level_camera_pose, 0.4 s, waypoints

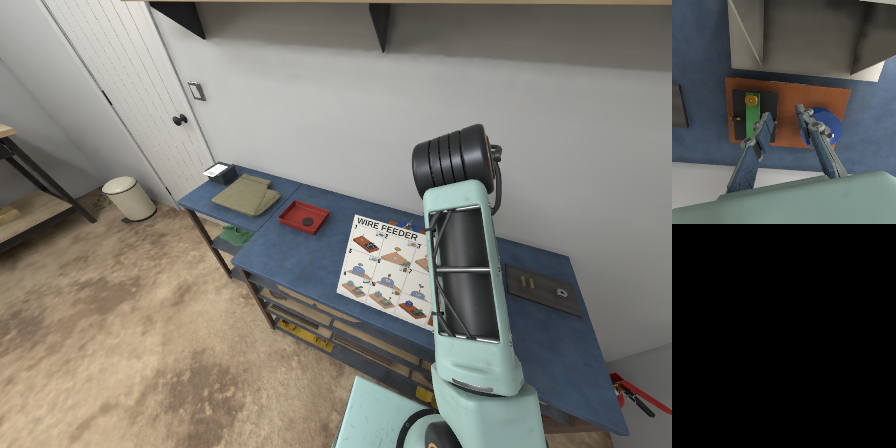R 352 580 525, -2 100 -3, -100 -1 6, 42. Base. Camera 1542, 0 71 70, 100 0 0
R588645381498600497400499506042 B500500500

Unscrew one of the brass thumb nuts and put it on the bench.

B500453500
